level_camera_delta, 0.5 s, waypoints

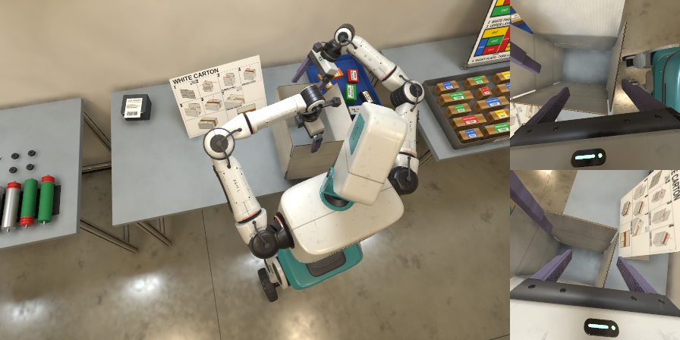R 196 937 791, -46 86 -20, -32 5 95, 110. L 201 942 588, 11 98 15, 39 9 -92, 128. Base. Camera 1264, 1 91 42, 100 -1 0

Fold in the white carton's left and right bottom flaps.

R501512500500501500500 L500503500 B500500500
